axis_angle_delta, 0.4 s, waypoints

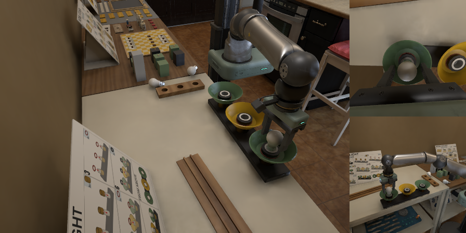R 701 -264 938, 0 0 -100, -99 -11 0, 64. Base. Camera 1055 -657 1424, -73 21 -65, 30 95 -3

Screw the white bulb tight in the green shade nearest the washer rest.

position: 0.0 0.0 0.0; rotation: 0.45 -0.66 -0.61 0.1; gripper: 4.0
base: 0.0 0.0 0.0
